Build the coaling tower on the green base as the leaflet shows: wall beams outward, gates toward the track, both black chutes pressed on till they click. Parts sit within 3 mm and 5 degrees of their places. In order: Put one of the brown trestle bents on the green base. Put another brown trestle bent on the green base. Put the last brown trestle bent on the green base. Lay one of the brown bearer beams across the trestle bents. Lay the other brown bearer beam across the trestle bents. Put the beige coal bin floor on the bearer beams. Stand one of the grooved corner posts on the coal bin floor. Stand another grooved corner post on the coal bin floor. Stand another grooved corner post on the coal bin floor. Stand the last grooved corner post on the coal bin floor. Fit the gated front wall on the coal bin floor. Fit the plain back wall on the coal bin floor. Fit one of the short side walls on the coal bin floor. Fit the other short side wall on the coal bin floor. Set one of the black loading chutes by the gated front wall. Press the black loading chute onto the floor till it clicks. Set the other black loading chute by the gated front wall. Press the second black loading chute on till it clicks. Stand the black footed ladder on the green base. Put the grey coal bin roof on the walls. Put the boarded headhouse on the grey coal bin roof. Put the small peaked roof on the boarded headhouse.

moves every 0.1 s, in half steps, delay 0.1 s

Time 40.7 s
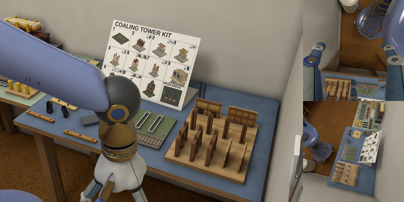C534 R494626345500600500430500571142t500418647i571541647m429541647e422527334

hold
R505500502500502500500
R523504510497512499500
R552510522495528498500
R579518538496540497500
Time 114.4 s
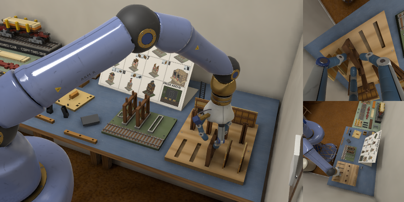C534 R558662437500600500490500599035t500475647i522513646m477513646e499556400

Rt500505500i496498500m503498500
Rt500505500i496498500m503498500
Rt500505500i496498500m503498500
Rt500505500i496498500m503498500
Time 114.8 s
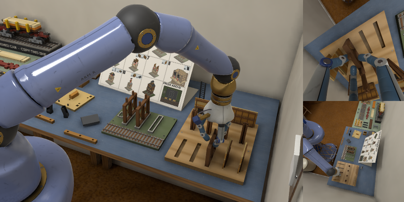C534 R558662437500600500490500599025t500482647i518510646m481511646e499556400

Rt500505500i496498500m503498500
Rt500501500i501500500m503498501
Ri501500500m504498501
Rm504498500
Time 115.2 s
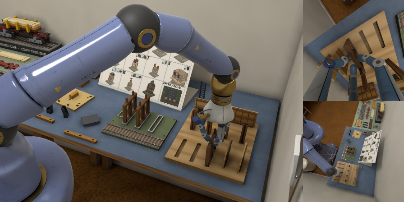C534 R558662437500600500490500599018t500486647i516510647m484509646e499556400

Rm505497500
Rm505497500
Rm505497500
Rm506497500
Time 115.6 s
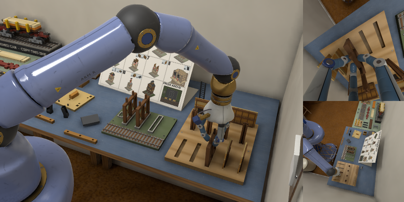C534 R558662437500600500490500599016t500485647i517510647m488507647e499556400

Rt500502499i497498499m503499498
Rt500505498i493496497m507497496
Rt500507497i491495496m508496494
hold
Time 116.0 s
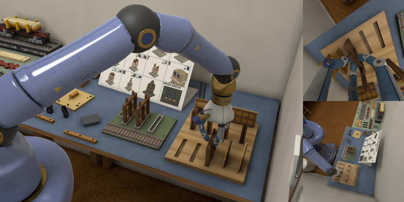C534 R558662437500600500490500599012t500487646i517509647m491504647e499556400

R500498500
R500486500m506499497
R500472500
R500472500
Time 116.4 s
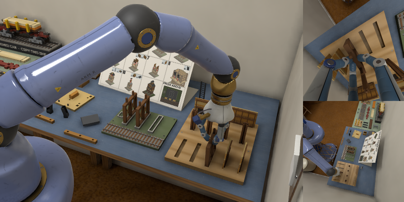C534 R558661437500600500490500599009t500489645i516509647m493502645e499555400

R500480500
R500490500
hold
hold
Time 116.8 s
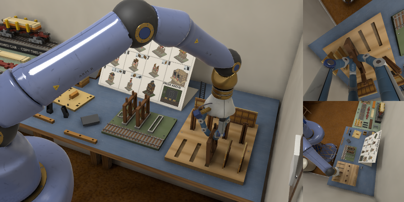C534 R558656437500600500490500599009t500489645i516509647m493502645e498553399

R489494508
R472486519
R450482538
R431480554499500503500
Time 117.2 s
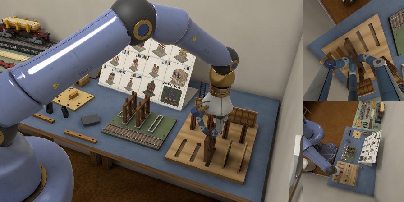C534 R555655439500600500490500599009t500489645i516509647m493502645e496551400

R418482568500498504500
R412488578501498506500
R412494582501500506500
R415500583501500506500
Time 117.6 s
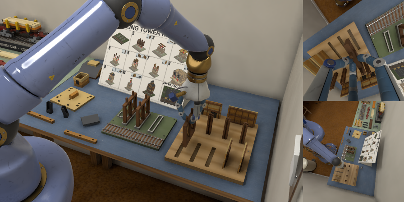C534 R538652453498600501489499599009t500489645i516509647m493502645e488545407

R419506583504498507500
R426510579
R443512564503500505500
R459512546
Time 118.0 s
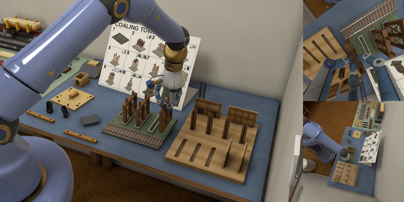C534 R521653472494600502488497599009t500489645i516509647m493502645e482547416

R476510528i492495496
R488506515501498502500
R497504506
hold
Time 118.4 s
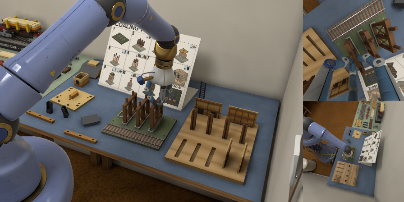C534 R515655479492600503488496599008t500489645i516509647m493502645e480550420

hold
R500498500
hold
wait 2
R499502498
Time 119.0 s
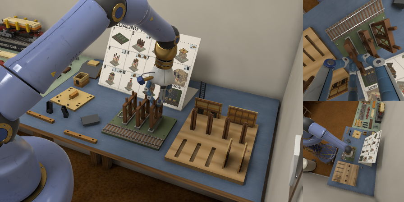C534 R515655480491600503488496599008t500489645i516509647m493502645e480551420

R497506499502502499500
R498508501
R500506500
R500506500
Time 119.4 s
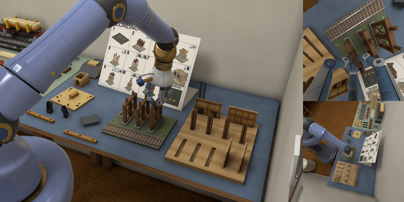C534 R514657480492600504489495599008t500489645i516509647m493502645e480551420

R500506500
R500506500
R500506500
R500506500
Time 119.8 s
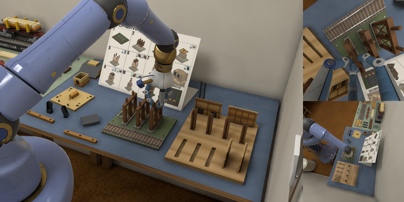C534 R514658480492600504489495599008t500489645i516509647m493502645e480552421

R500506500
R500508500
R500508500
R500506500
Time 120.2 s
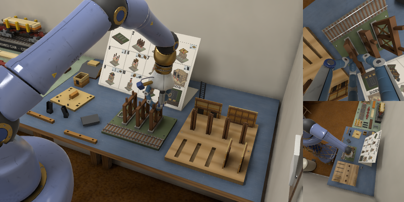C534 R514660480492600504489495599008t500489645i516509647m493502645e481553421

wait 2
Rt500502499i494496497m504499498
Rt500501499i498499499m502500499
Rt500499500i501500500m499500500
Rt500499500i501501500m499501500
Rt500498500i501501500m498501500
Rt500497500i502501500m498502500
Rt500493501i505503500m493505501
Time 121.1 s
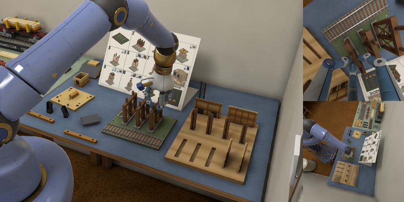C534 R514661480492600504489495599012t500488645i518510647m491502645e481553421

Rt500487501i509505500m487509501
Rt500487501m487509502
Ri504502500m490507501
Ri499500500
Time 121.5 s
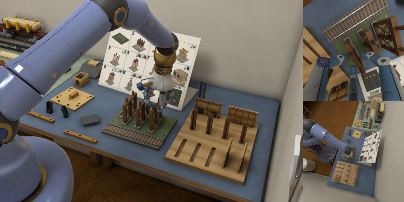C534 R514661480492600504489495599036t500475646i526515647m480511646e481553421

Rm497502500
R500496500
R502482499
R501464497i499499499m501500500
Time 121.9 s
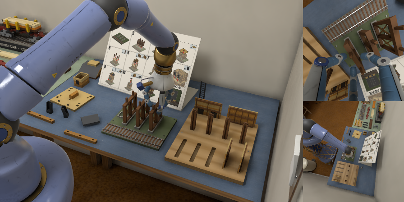C534 R514660480492600504489495599040t500472646i524514647m476513646e481553421

R501438497t500501500i499499500
R495424494
R454440486497502499500
R410468479497506499500
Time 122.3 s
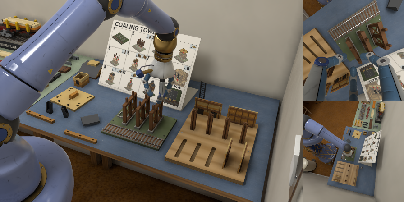C534 R513647479492600504489495599038t500473646i524514647m477513646e478546418

R384496482497512499500
R376514483497516499500
R375526491497518499500
R374530496497518499500
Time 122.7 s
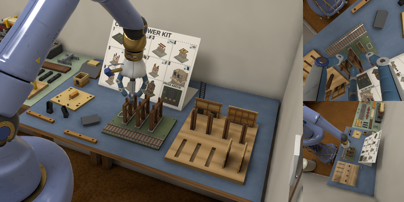C534 R488647476494600503499497600038t500473646i523513647m477513646e466533416

R374530500497518499500
R376532504497520499500
R374532509497522499500
R374532514497522499500
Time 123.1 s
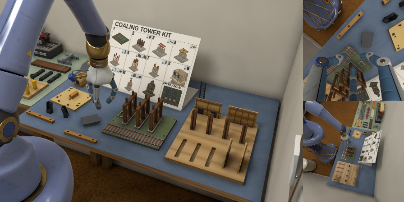C534 R460654477496600502514498599038t500473646i523513647m477513646e451530421

R376532517497522499500
R379532523496520497500
R377532528498520496500
R379532532499522498500
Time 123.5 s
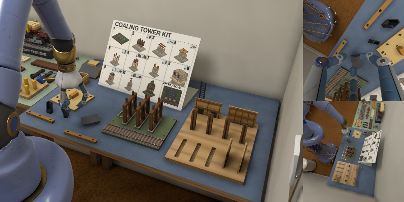C534 R433661482498600500530500595038t500473646i523513647m477513646e434534429

R385530535499520498500
R391530537499518498500
R411526533502514499500
R437522526502510499500
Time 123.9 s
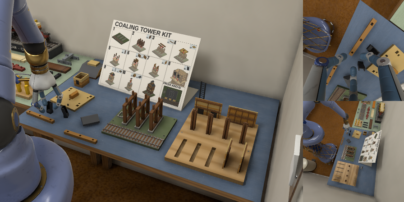C534 R408668490500600499544501590038t500473646i523513647m477513646e416544435

R464516517
R482512509
R495506503
R498502501501500502500
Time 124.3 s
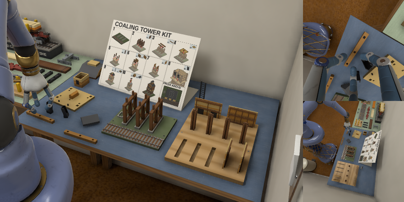C534 R401671493501600499546500589038t500473646i523513647m477513646e410550437

R500500500
hold
hold
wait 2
R505514504
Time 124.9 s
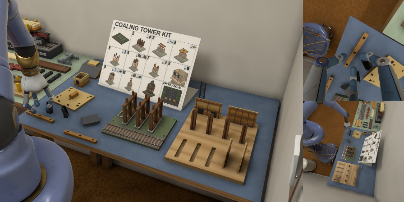C534 R401672493500600500547500589038t500473646i523513647m477513646e410550437

R506530508
R504538507
R502538504
R500528500503500501500
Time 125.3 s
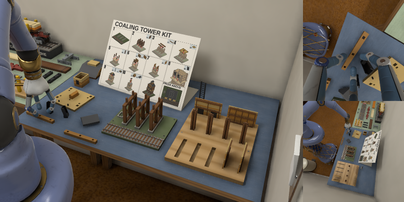C534 R402677495500600499547500589038t500473646i523513647m477513646e410555439

R500518500
R500508500
hold
hold
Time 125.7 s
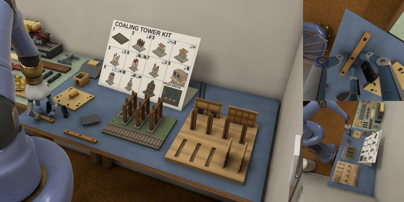C534 R402682495500600500547500589038t500473646i523513647m477513646e410558441

hold
Rt500504500i495497500m504498500
hold
Rt500505500i495497499m504498500
Rt500505500i495497499m504498500
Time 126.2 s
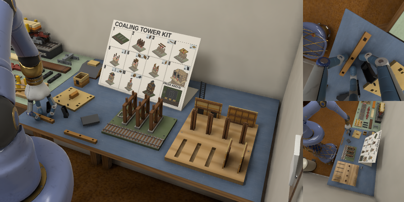C534 R402682495500600501547499589030t500477646i520511647m480512646e410558440

Rt500504500i495497500m504498500
Rt500505500m504498500
Rt500505500i496498500m504498500
Rt500499500i499500500m504497500
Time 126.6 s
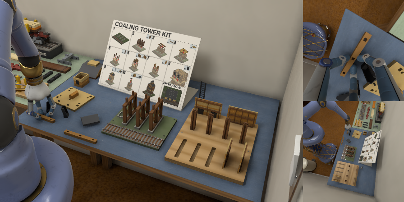C534 R402682495500600501547499589021t500481647i515509647m484510647e410558440

Rt500499500m504497500
Rm505496500
Rm505496500
Rt500503499i498498499m502498499
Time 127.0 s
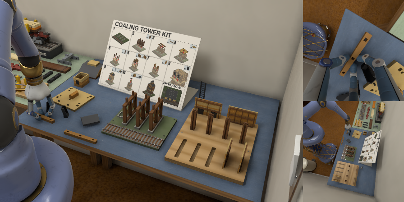C534 R402682495500600501546499589019t500480647i515509647m487508647e410558440

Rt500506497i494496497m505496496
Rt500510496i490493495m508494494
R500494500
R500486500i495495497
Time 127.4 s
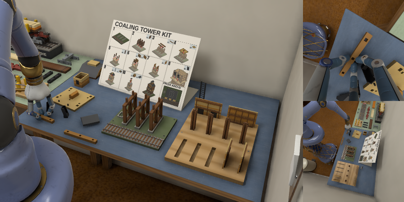C534 R402682495500600501546499589012t500481646i509507645m491507645e410558440

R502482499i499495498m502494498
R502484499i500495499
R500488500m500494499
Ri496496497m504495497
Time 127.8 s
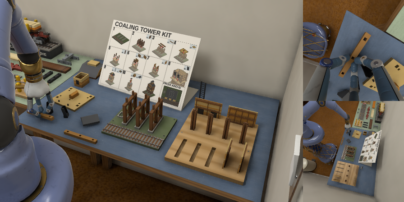C534 R402678495500600501547499589010t500481647i508506644m493507644e410555440

hold
hold
R511490492t500505498i498497499m502496499
R526480484
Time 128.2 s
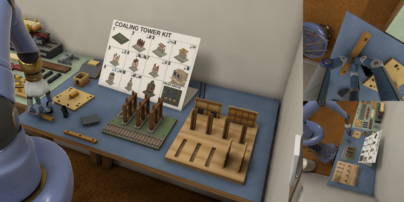C534 R402678494500600501546499589008t500483646i508507644m493507644e410555439

R550468474
R575462466
R593456463
R604454466
